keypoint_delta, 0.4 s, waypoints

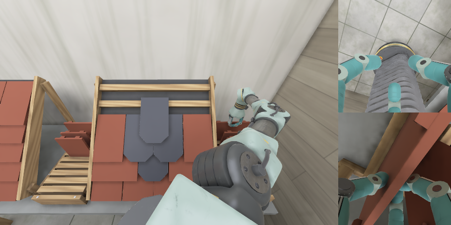R 436 585 607, 0 100 0, 0 0 -100, 5, tips 0 -17 146, 6 5 144, -4 5 145. L -517 377 -366, 0 100 0, -82 0 57, 40, tips 0 28 147, 24 -14 147, -24 -14 147. Base. Head -56 38. Camera 1547, 0 62 79, 100 0 0

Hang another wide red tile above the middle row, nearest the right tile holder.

R499482499500499521500500481t500527484i475483477m528480472 L498501498498501503505501498t500500500i500500500m500500500 B500500500
